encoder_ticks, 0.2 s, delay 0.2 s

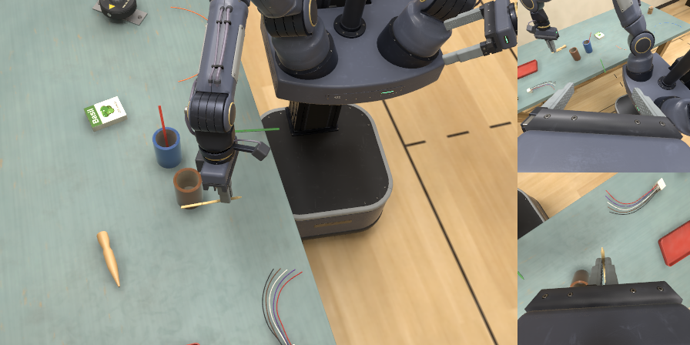R joints 21 21 -1 78 -9 62 90, 516 -423 182, 24 8 -97, 91 -36 20, 5. L joints -19 3 -7 96 35 88 72, 333 61 371, -21 -78 -59, -90 39 -20, 110. Torso joints 507. Camera 1091 -502 1279, -49 12 -87, 17 98 4
2284,2292,2034,2940,1942,2748,3066,5,1828,2082,1964,3141,2442,3049,2864,110,507

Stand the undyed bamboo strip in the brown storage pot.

2381,2230,2043,2959,2124,2757,3055,0,1828,2083,1964,3141,2442,3049,2864,110,507
